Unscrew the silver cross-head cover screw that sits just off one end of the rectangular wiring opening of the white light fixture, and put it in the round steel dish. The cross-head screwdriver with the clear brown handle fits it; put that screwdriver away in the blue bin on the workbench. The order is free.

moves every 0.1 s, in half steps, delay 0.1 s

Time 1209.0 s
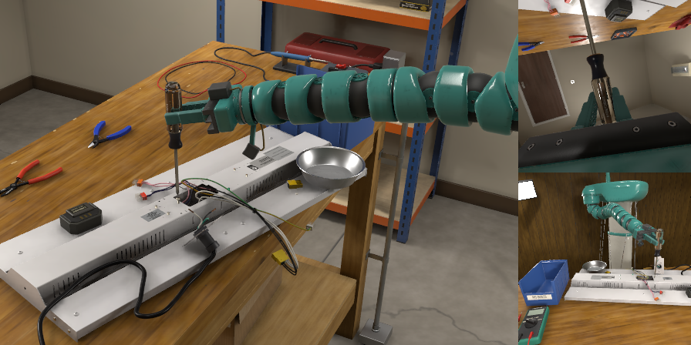C529 R463642558406524526473500404025e574614521

R522494500502562512500
R523500496500550511500e476560436
R521498496501540513500e482562460
R517504494500526511500e486548477
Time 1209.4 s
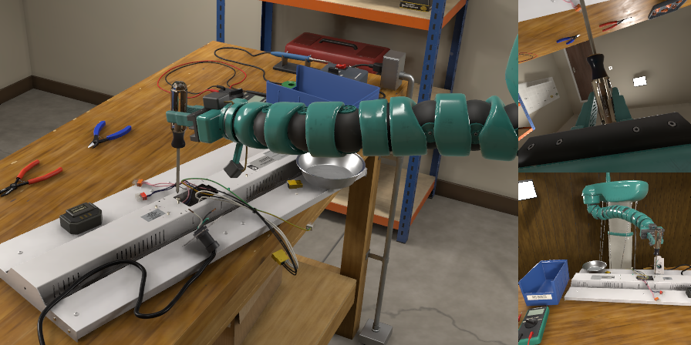C529 R466641558424518563436498423025e568620503

R512500498500514506500e492524493
hold
R504498500
hold
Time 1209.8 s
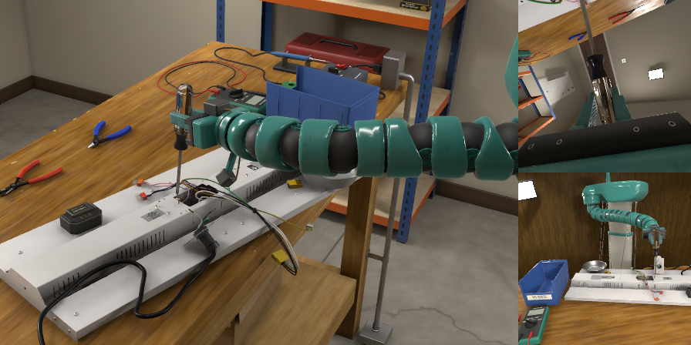C529 R468642557432515572427495432025e567626501

R503498499
R503502499
R504506500
R504510500
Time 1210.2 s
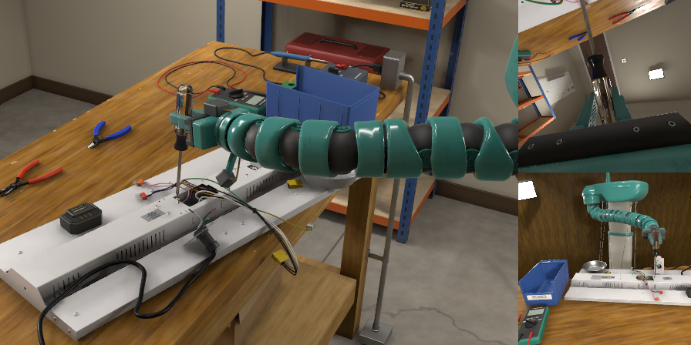C529 R468643557432515572427495432025e567627501

R503512499
R498506499501494498500
R496506500500486496500
R490506503499480493500
